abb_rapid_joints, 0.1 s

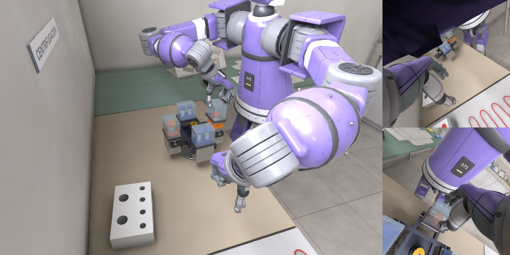R joints 90 26 -88 128 110 -80 -68, 191 -9 210, 9 0 -100, -97 23 -8, 43, tips 15 17 124, 24 75 126, 6 75 125, -10 42 56. L joints 100 52 -90 50 124 -103 -108, 467 370 251, 0 0 -100, 34 94 0, 61, tips 15 -9 124, 24 -84 125, 6 -84 126, -10 -40 66. Torso joints 526. Base. Camera 733 610 657, -46 -68 -56, -83 56 0
T_ROB_R: MoveAbsJ [90.1,26.5,-87.6,127.7,110.4,-80.2,-68.1], vmax, fine, tool0;
T_ROB_R: g_MoveTo 43.5;
T_ROB_R: Set_thumb [15.5,17.0,124.3];
T_ROB_R: Set_index [23.9,75.4,125.6];
T_ROB_R: Set_middle [6.0,75.5,125.1];
T_ROB_R: Set_ring [-9.9,42.3,55.7];
T_ROB_L: MoveAbsJ [100.1,52.3,-89.8,50.1,124.4,-102.9,-108.4], vmax, fine, tool0;
T_ROB_L: g_MoveTo 60.6;
T_ROB_L: Set_thumb [15.0,-8.6,124.4];
T_ROB_L: Set_index [23.7,-84.3,125.4];
T_ROB_L: Set_middle [6.3,-84.1,125.5];
T_ROB_L: Set_ring [-10.0,-40.1,65.5];
Set_torso [526.3];
Set_base [0.0,0.0,0.0];

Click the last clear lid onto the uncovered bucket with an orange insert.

T_ROB_R: MoveAbsJ [88.2,26.6,-89.2,127.1,107.6,-79.5,-69.0], vmax, fine, tool0;
T_ROB_R: g_MoveTo 28.8;
T_ROB_R: Set_thumb [17.3,43.0,118.2];
T_ROB_R: Set_index [22.7,62.0,123.3];
T_ROB_R: Set_middle [5.5,62.2,121.9];
T_ROB_R: Set_ring [-9.9,41.9,56.4];
T_ROB_L: MoveAbsJ [100.1,52.2,-89.8,50.0,124.5,-102.9,-108.5], vmax, fine, tool0;
T_ROB_L: g_MoveTo 61.0;
T_ROB_L: Set_thumb [14.8,-8.0,124.5];
T_ROB_L: Set_index [23.6,-84.7,125.4];
T_ROB_L: Set_middle [6.3,-84.3,125.5];
T_ROB_L: Set_ring [-10.1,-40.7,65.1];
Set_base [-0.1,0.0,0.0];
